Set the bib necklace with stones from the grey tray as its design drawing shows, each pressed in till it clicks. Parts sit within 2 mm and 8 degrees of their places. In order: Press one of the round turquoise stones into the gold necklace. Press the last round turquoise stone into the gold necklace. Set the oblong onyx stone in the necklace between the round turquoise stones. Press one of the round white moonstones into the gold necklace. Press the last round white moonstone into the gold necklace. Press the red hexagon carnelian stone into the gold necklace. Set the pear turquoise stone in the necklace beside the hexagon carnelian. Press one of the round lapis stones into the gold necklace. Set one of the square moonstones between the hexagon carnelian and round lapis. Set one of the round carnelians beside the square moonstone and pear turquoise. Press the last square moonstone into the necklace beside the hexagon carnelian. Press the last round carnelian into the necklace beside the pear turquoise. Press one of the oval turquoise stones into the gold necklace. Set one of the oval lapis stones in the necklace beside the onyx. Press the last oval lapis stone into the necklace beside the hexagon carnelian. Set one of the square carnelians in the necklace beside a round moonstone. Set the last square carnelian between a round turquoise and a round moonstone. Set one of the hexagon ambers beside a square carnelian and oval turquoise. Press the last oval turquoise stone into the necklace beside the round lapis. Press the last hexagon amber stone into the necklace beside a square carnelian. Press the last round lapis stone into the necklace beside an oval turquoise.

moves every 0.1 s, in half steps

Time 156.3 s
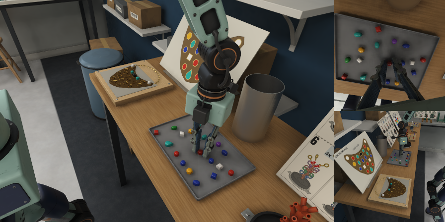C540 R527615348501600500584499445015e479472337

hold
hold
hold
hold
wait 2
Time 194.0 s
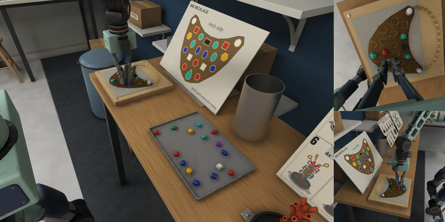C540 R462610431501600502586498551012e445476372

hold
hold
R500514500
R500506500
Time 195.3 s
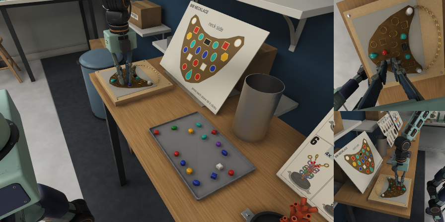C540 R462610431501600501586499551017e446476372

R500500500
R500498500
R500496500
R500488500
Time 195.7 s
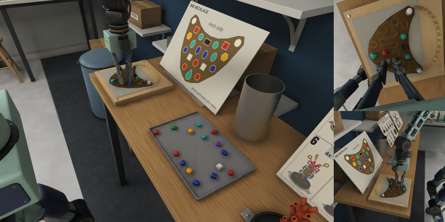C540 R462609431501600501586499551017e445476372

R501482498500500500503
R505478494500502500500
R509478489500504500500
R518480478500506500500
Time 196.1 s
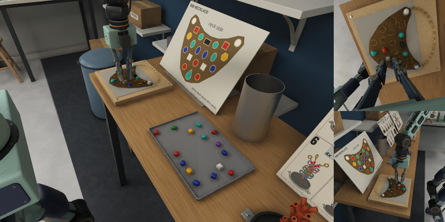C540 R463605430501600501587499550020e445473369

R526480469500510500500
R532482462499516502500
R535484459499520502500
R536486457500524500500
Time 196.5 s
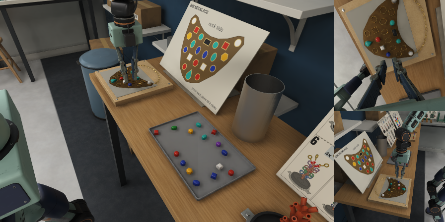C540 R470601422500600501592499540020e447468363

R537486458500528500500
R537488455500532500500
R538490454497536500500
R536490457497536500500
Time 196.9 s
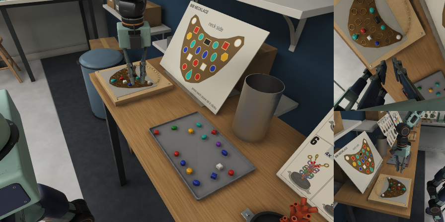C540 R477598413501600502598499521020e448464358

R537490455500538500500
R537490455500538500500
R537490455500538500500
R537494458499536502500
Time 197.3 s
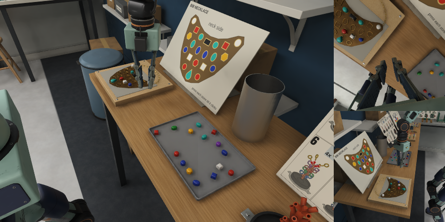C540 R486596402501600501599500488020e449461353

R539494457497536500500
R537494455498538499500
R537494455500538500500
R538496454500538500500
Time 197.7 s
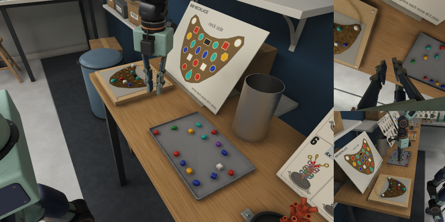C540 R494594392501600501592500461020e451460350

R539498457500536500500
R537498455500536500500
R537498455500538500500
R537500455499538502500
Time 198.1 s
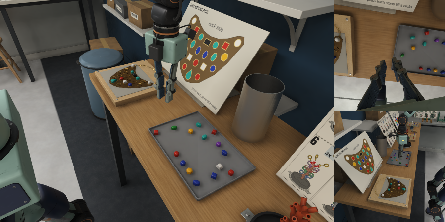C540 R501594384501600501580500440020e453459347

R539502457497536500500
R539502457498536499500
R536502457500538500500e510504498
R537504455500538500500
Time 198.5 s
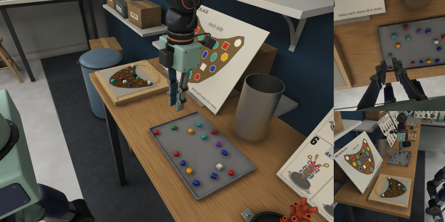C540 R510594372500600501556500417020e456460345

R539506457500536500500
R540508455500538500500
R537508455500538500500
R537508455498538499500
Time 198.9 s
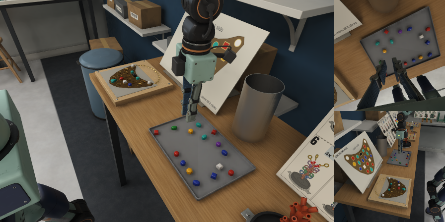C540 R518596364500600501534501406020e461462344

R537510455498538499500
R539512457500536500500
R539510457500536500500
R537510455500538500500
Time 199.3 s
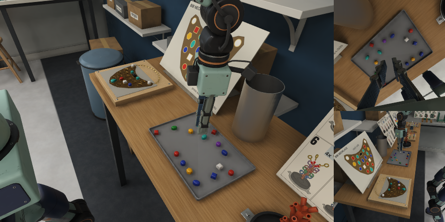C540 R527598353500600500503500400020e466465344

R537512455500538500500
R539514457500538500500
R537516458498536499500
R536516457500532497500
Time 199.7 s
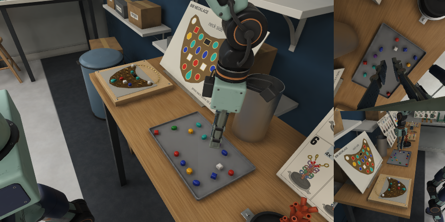C540 R535601343500600500475500403020e472469343

R536518457501528498500
R533522460500526500500
R527524471500522500500
R519526480500516500500
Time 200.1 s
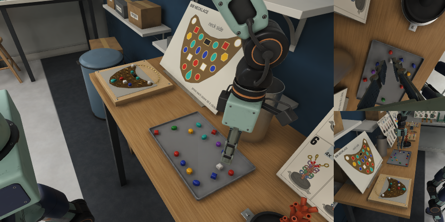C540 R542605335501600501456501410020e479474341

R512524486498512499500
R505518494498510499500
R501512498
R501508498501502498500
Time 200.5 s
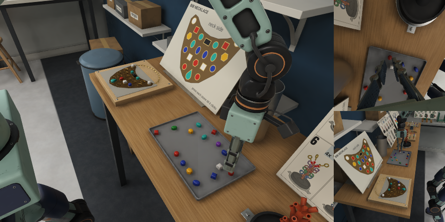C540 R543610333501600500450500414020e481477342

R500504500
hold
hold
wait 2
R500502497
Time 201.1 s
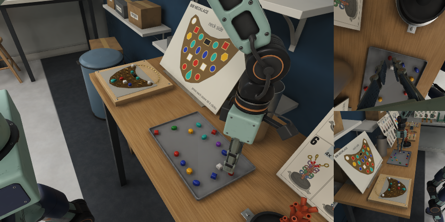C540 R544610333501600501449501414020e482477341

R498504493497500500500
R498508496
R500512500
R500514500
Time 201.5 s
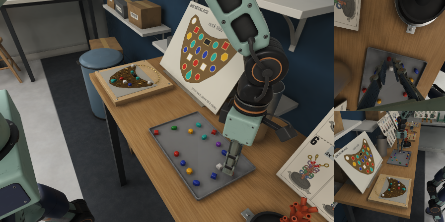C540 R543612332501600499449500414020e482478342

R500514500
R500510500
R500508500
hold
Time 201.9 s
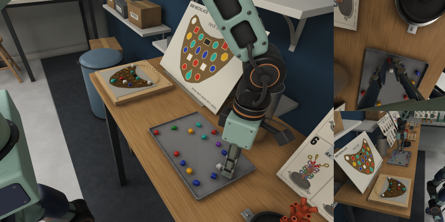C540 R543614332501600499449500414020e483480342

R500504500
R500502500500500500480
hold
hold
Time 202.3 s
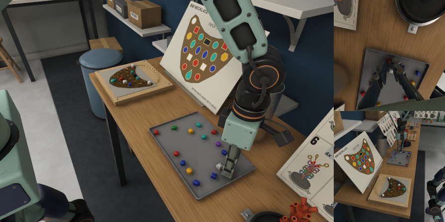C540 R543615332501600499450500414014e483480342

hold
hold
hold
hold
hold
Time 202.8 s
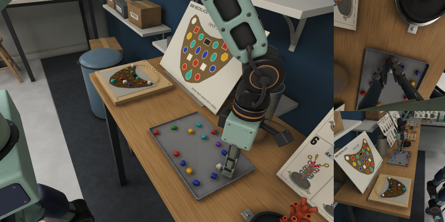C540 R543615332501600499449500414013e483480342

R500492500
R500484500
R500476500
R499470502
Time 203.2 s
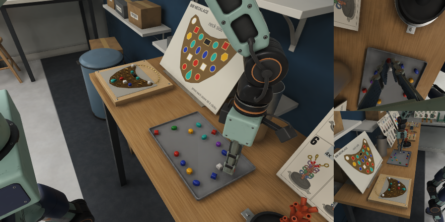C540 R543611332501600499449500414013e482478342

R492468506500496500500e478482508
R484470516500494500500
R472472531500490500500
R460474542500484500500
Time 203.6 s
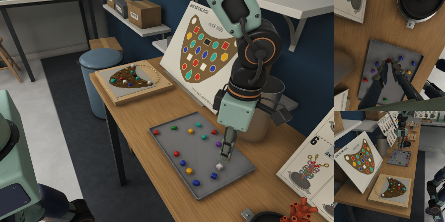C540 R540605336502600500453501412013e476473343

R451476550499478502500
R445476556499474502500
R443478559500470500500
R444480558500466500500
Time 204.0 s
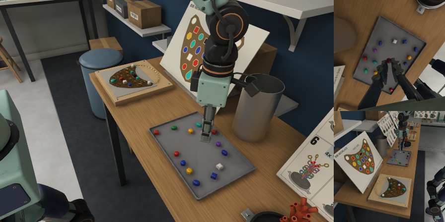C540 R528600348502600500471500404013e466466346

R446482559500462500500
R443482559500462503500
R442484561500462503500
R444486558500464500500
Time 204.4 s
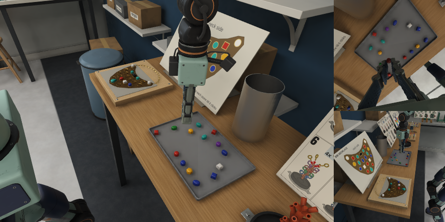C540 R515596363502600500503500400013e457461347

R446488559500464500500
R443488559500462503500
R443490559500462503500
R444494558500464500500
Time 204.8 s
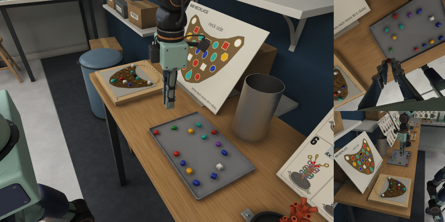C540 R502593376501600500531500405013e450459348

R442496561500462500500
R442496561502462501500
R444498560502464501500
R444502560502464501500
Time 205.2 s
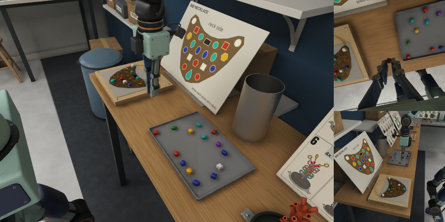C540 R490593389501600500556500417013e444458350

R443506559500464500500
R442506561500462500500e477508525
R442508561502462501500
R442510561502462501500
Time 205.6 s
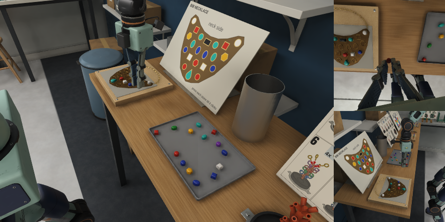C540 R477594403501600500577500437013e440459355

R444510558500464500500
R443510559500462500500
R443514559502462501500
R444518560502464501500
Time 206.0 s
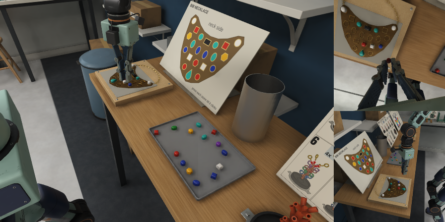C540 R465597416500600500592500461013e437463361

R450520554502468501500
R453524550501472498500
R465528536501478498500
R478528523500482500500
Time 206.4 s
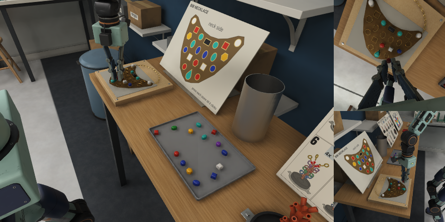C540 R456603425501600500598499480013e435468368

R490522512502488501500
R497516503502494501500
R500510500
R500506500500498500500
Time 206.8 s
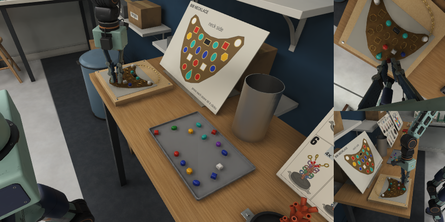C540 R455606426500600501599500484013e436471370

hold
hold
hold
R500506500
R502512501
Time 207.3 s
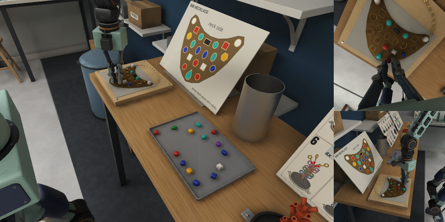C540 R455606426501600501599500485013e436471370

R502514501
R502510501
R500508500
R500508500
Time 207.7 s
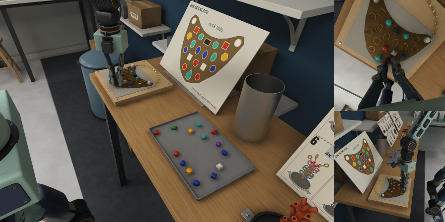C540 R456609427501600501599500485013e436473372

R500510500
R500510500
R500516500
R500522500
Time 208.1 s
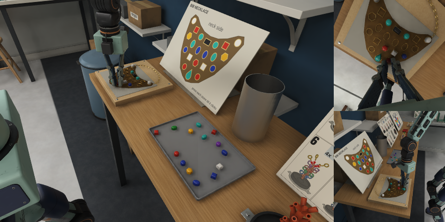C540 R456610427501600501599499485013e436473372

R500524500
R500526500
R500526500
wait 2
R500516500
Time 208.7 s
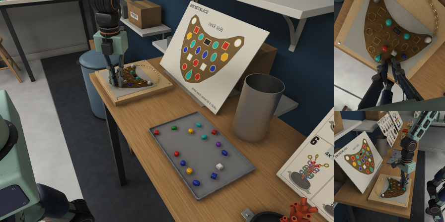C540 R456610427501600502599499485012e436473372

R500506500
R500500500
R500496500
R500494500
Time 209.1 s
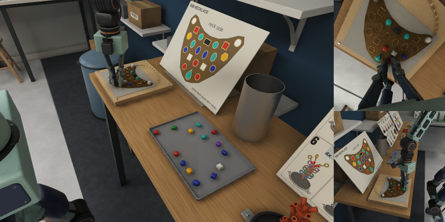C540 R456610427501600501599499485013e436473372

hold
hold
R500496500500500500510
R500498500500500500505
hold
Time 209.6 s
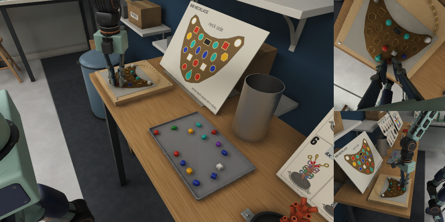C540 R456609427501600501599499485018e436473372

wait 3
R500500500
R500496500
R500488500
R503480497
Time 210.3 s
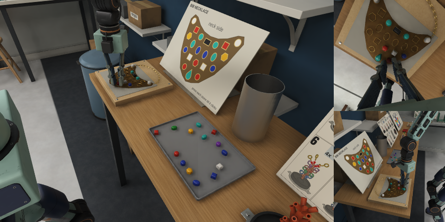C540 R456608427501600501599500485018e436472371

R510474488500502500500
R523470475500504500500
R539470457500508500500
R553472443500510500500
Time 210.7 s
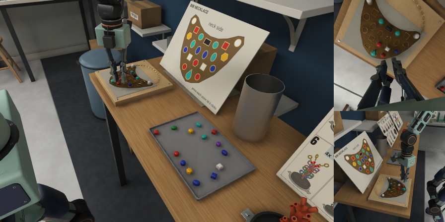C540 R460602421501600501598499481018e438467366

R566476430500514500500
R571478424500518500500
R572480422498520499500
R575480419498522499500e518480463
